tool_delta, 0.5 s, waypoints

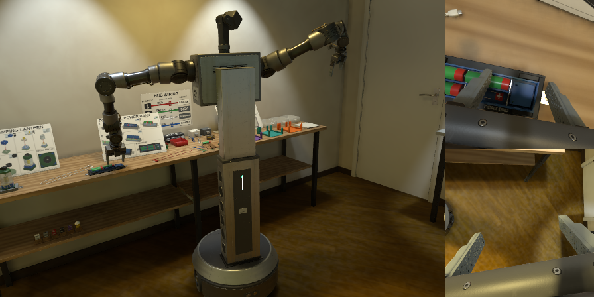R 733 114 2064, 1 90 43, 73 -30 62, 110. L -687 581 1794, -26 88 39, 85 2 53, 80. Base. Camera 623, -1 28 96, 100 4 0

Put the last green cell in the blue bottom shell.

R500499498500500500500 L554565451498500499500 B500500500
